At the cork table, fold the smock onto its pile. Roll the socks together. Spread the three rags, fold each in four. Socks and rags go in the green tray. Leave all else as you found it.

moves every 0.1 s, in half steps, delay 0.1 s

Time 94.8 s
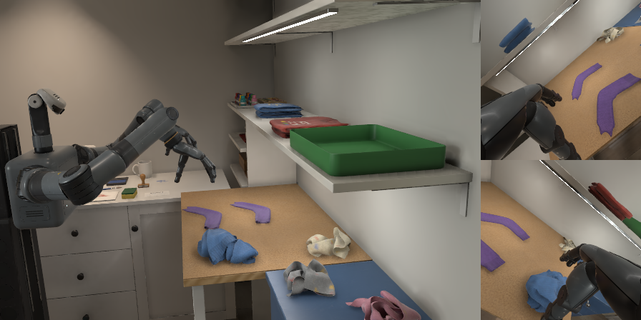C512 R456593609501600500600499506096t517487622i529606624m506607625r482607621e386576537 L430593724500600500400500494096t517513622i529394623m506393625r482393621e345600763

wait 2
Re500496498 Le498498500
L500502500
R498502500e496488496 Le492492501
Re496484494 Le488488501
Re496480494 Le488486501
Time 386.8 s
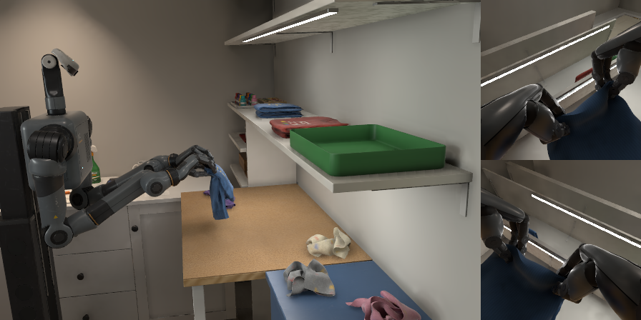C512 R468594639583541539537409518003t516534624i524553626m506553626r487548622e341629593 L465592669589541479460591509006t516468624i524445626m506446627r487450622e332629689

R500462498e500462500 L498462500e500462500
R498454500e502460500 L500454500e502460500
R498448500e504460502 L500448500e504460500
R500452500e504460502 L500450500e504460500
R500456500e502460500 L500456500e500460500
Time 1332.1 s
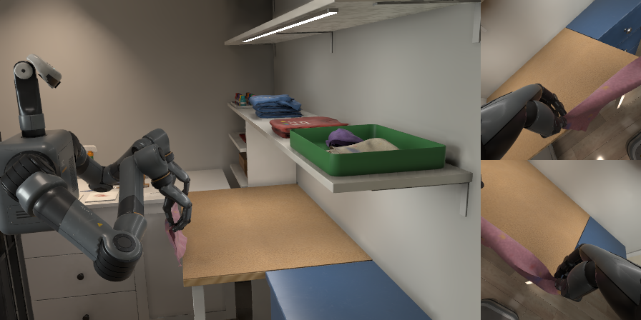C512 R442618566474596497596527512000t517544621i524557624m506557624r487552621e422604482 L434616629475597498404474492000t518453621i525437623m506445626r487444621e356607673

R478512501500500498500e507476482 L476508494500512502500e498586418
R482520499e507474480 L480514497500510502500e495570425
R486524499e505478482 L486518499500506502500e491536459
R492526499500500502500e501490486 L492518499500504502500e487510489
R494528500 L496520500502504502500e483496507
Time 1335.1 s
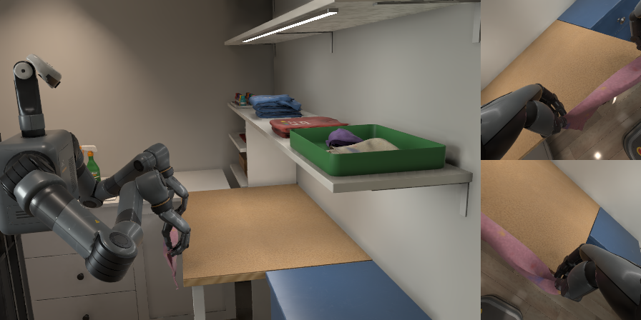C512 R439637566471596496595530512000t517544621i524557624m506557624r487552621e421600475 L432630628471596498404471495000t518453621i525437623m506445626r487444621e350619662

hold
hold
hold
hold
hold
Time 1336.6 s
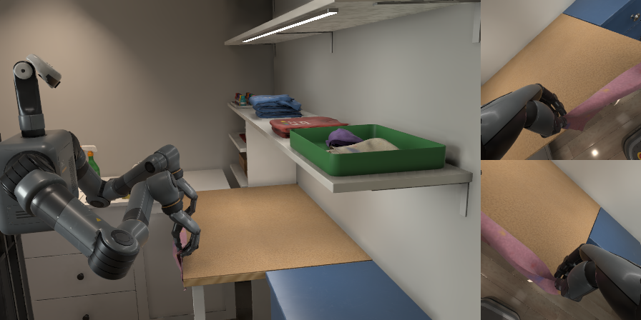C512 R447639566470595496594531512000t517544621i524557624m506557624r487552621e422600476 L440632629469595496406468489000t518453621i525437623m506445626r487444621e358619661

R516514501500500506500 L526516502500500504500
R514514501500500506500 L524518502500500506500
R516514501500500506500 L524518502500500506500
R516514501500500506500 L526518502500500506500
R518512501500500506500 L528518502500500506500
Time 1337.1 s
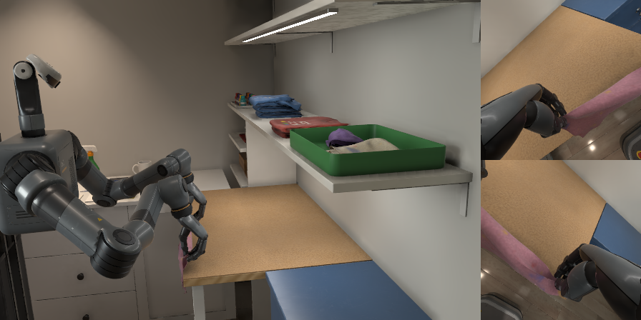C512 R452643567464593495592537511000t517544621i524557624m506557624r487552621e423600478 L448637629463593496408463489000t518453621i525437623m506445626r487444621e365618660

R518510501500500506500 L528518502500500506500
R518508501499500508500 L526518502500500506500
R518508501499500508500 L526516502498500506500
R520508501500500506500 L526516502498500506500
R520508499500500506500 L526516502500500506500
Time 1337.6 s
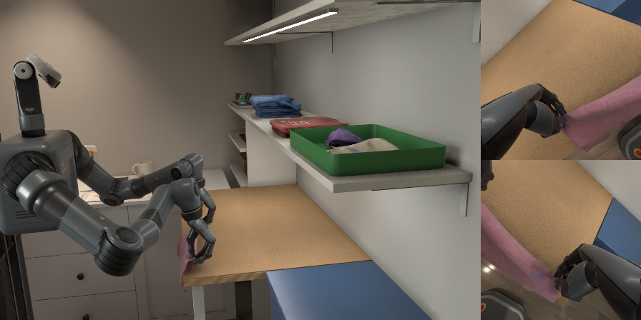C512 R456645567458590495590543511000t517544621i524557624m506557624r487552621e424600481 L454641630457590495410457489000t518453621i525437623m506445626r487444621e372617658

R522508499500500506500 L528516502500500506500
R524508502500500504500 L528514502500500504500
R524508502500500504500 L530514502500500504500
R524506502500500504500 L530512502500500504500
R526506502500500504500 L528512502
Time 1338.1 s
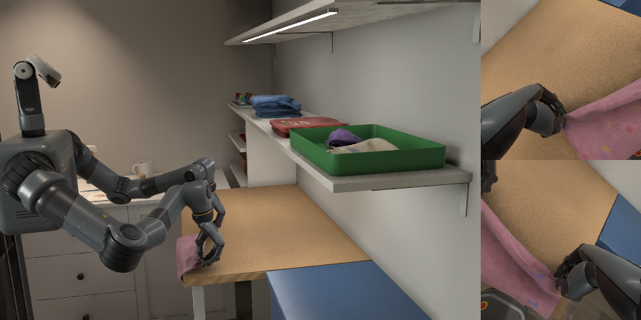C512 R463648567453588494587548511000t517544621i524557624m506557624r487552621e426599484 L463645630452587494413451489000t518453621i525437623m506445626r487444621e380615655

R524504502 L524510502500500502500
R520504501 L520506501
R516502501498500500500e508490507 L516504501
R510502501 L510504501500500500500
R506500500500500500500 L504502500
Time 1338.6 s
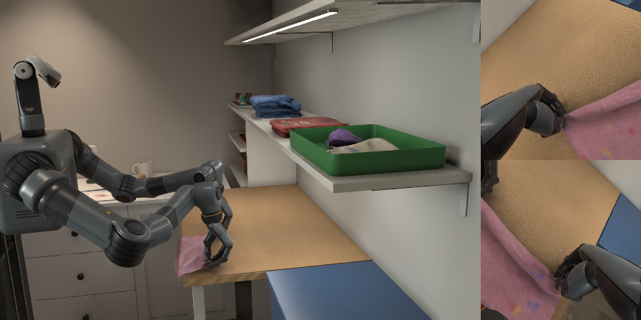C512 R468649568451587494586549511000t517544621i524557624m506557624r487552621e428598487 L469647631450587494414450489000t518453621i525437623m506445626r487444621e385612653

hold
hold
R500500498
L500500500
hold
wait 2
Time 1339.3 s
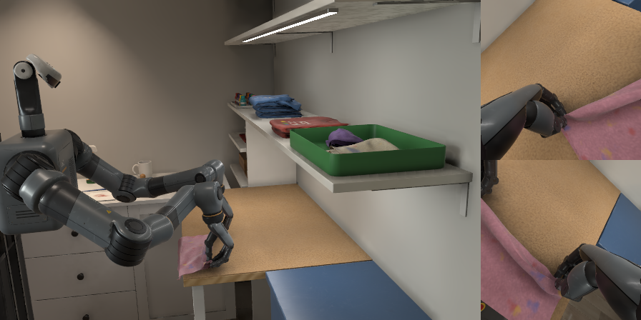C512 R469649568451587494586549511000t517544621i524557624m506557624r487552621e428597487 L469648631450587494414450489000t518453621i525437623m506445626r487444621e386612653

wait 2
R502502500500500502500 L504500500
R506502500 L508502501
R510502501 L510504501
R508502501 L510502499
R504502500
L500500500
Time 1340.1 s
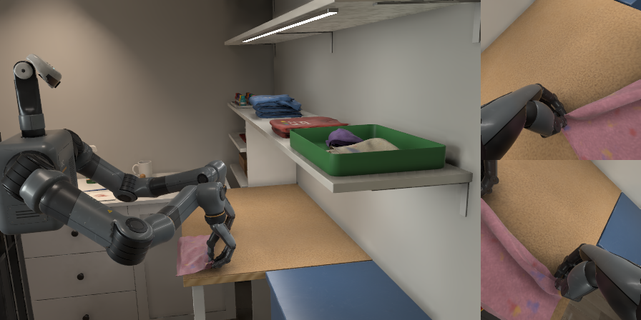C512 R470649568450587494586550511000t517544621i524557624m506557624r487552621e428597488 L471648631450586494414450489000t518453621i525437623m506445626r487444621e387611652

hold
hold
Lm500512494
Rt502513494i499489496m500496498r500504500 Lt501486493i500506499m500507496r500498500
Rt500496500i500500499m500504500r499508500 L500500500t499504500i500501501m500497498r499494500
Rt500485503i501508501m500509501r499512500 Lt499517502i500498502m500490499r499491500
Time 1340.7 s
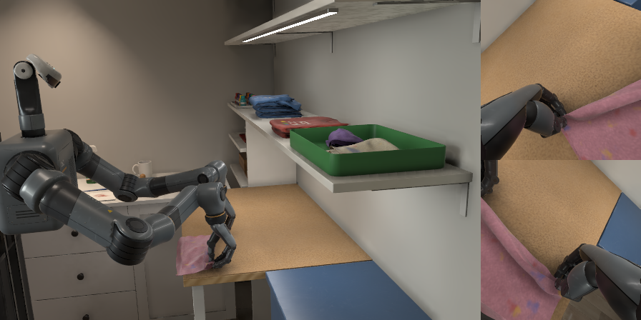C512 R471649568450587494586550511000t517544621i524557624m506557624r487554621e428597488 L471648631450587494414450489000t518453621i525437623m506445626r487443621e387611652

Rt500483503i501509501m500509501r499511500 Lt498520502m500490499
Rt500485503 Lt498517502i500497501m500492500
Rt500494501m500502500 Lt499507500i500499500m500497500
Lt500501500
Rt500501500
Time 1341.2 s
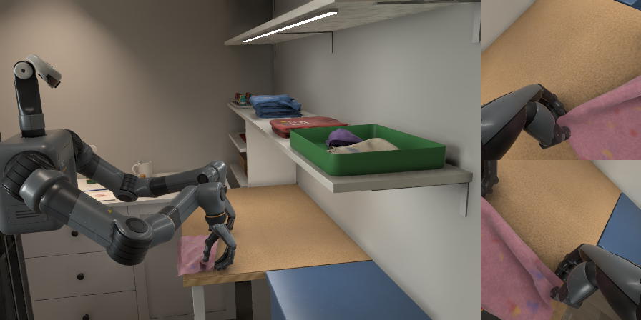C512 R471649568450587494586550511023t517527624i525566625m506566625r486566621e428597488 L471648631450587494414450489021t516472623i525435625m506434624r486435621e387611652

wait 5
R504498500500502500500 L504498500
R510496501 L508498501
R514494503 L512496499
R518494503 L514494501
R522490501 L520490501502500498500
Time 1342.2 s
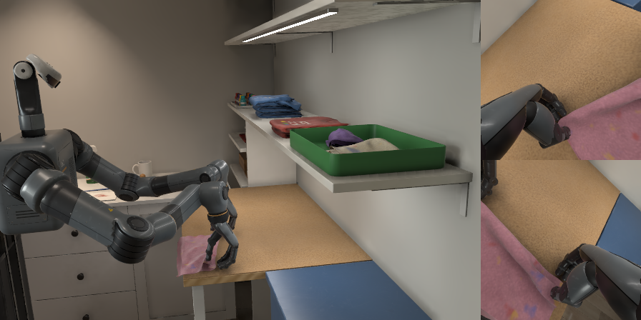C512 R473649568450586494586550510023t517528624i525566625m506566625r486566621e429597489 L473648631450587494414450490020t517472623i525435624m506434624r486435621e389611651

R526486502500500498500 L524488502
R526484500500500494500 L522484501500500496500
R524480500501500492500 L520480501500502494500
R520476501501500492500 L514476501501502492500
R516474501501500492500 L508474501501500490500
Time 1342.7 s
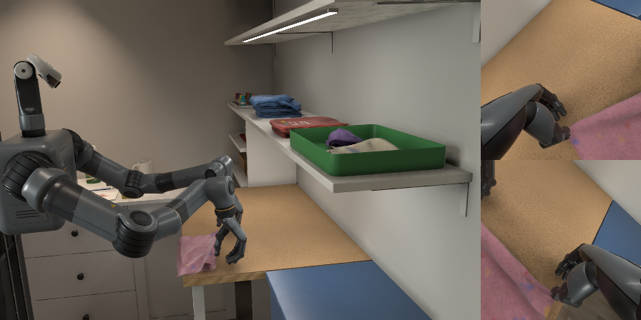C512 R479645568453588494588547510023t517528624i525566625m506566625r486566621e431594491 L479644631453588495413452490020t517472623i525435624m506434624r486435621e393608650

R512474501501500490500 L506474500503498490500
R510470501501500488500 L504474500503500488500
R510470501503500488500 L502472500501500488500
R508470501503500488500 L500472500501500488500
R502474500501500490500 L500476498501500490500
